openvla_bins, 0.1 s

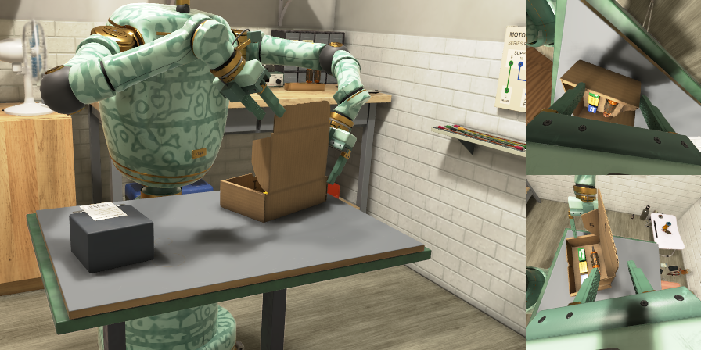R 13 -133 1174, 59 61 52, 67 -2 -74, 50. L 130 -9 1406, -44 90 3, 72 37 -58, 96. Base. Camera 453, 4 -96 -27

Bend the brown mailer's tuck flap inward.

140 124 141 118 128 128 116 128 128 128 128 128 128 212 128 128 128
